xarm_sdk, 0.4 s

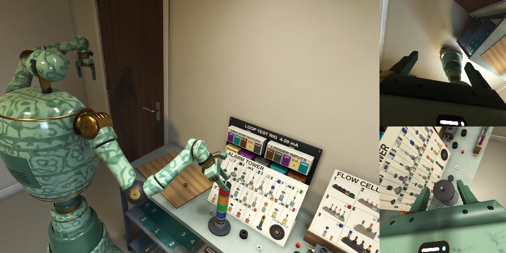R 210 -763 275, 18 -64 -75, -96 -28 1, 64. L 518 286 507, 0 0 -100, 0 -100 0, 110. Base. Camera -561 -900 943, 82 34 -46, 40 -91 4
right.set_servo_cartesian([210.0, -762.7, 275.3, 179.4, -41.7, -73.4])
right.set_gripper_position(494)
left.set_servo_cartesian([518.0, 286.4, 506.8, -179.9, -0.2, 0.0])
left.set_gripper_position(850)
base.move(0.0, 0.0, 0.0)

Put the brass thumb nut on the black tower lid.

right.set_servo_cartesian([204.8, -744.7, 281.3, 179.4, -41.7, -73.4])
right.set_gripper_position(309)
left.set_servo_cartesian([517.9, 286.5, 507.0, -179.9, -0.2, 0.1])
